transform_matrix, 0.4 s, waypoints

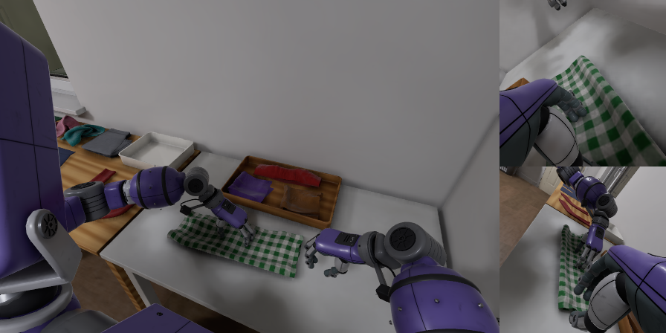R 447 -316 914, 5 16 -99, 26 95 17, 22, tips 15 28 124, 24 65 125, 6 66 125, -10 40 66. L 520 -49 796, 0 -2 -100, -8 100 -2, 70, tips 15 -4 125, 24 -89 125, 7 -89 125, -10 -40 66. Base. Camera 84 -318 1468, 71 34 -61, 41 -91 -3
right matrix: -0.964 0.262 0.046 0.447 0.266 0.950 0.163 -0.316 -0.001 0.169 -0.986 0.914; gripper: 0.022; thumb: 0.015 0.028 0.124; index: 0.024 0.065 0.125; middle: 0.006 0.066 0.125; ring: -0.010 0.040 0.066
left matrix: -0.996 -0.084 -0.001 0.520 -0.084 0.996 -0.017 -0.049 0.003 -0.017 -1.000 0.796; gripper: 0.070; thumb: 0.015 -0.004 0.125; index: 0.024 -0.089 0.125; middle: 0.007 -0.089 0.125; ring: -0.010 -0.040 0.066
base: 0.000 0.000 0.000

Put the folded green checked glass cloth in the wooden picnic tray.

right index: 0.024 0.066 0.125; middle: 0.007 0.066 0.125
left matrix: -0.997 -0.083 -0.001 0.520 -0.083 0.996 -0.017 -0.049 0.003 -0.016 -1.000 0.793; gripper: 0.062; thumb: 0.015 -0.009 0.124; index: 0.024 -0.084 0.125; middle: 0.006 -0.084 0.125
